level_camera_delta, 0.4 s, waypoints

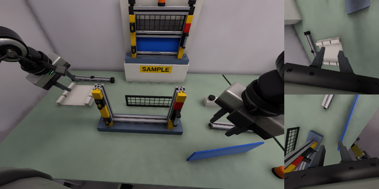R 228 280 157, 0 99 15, 58 12 -80, 37. L -291 285 345, 11 91 41, -52 40 -75, 37. Base. Head 15 45. Camera 478, 0 71 71, 100 0 0

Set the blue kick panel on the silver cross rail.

R559534475484557505500 L500500500 B500500500
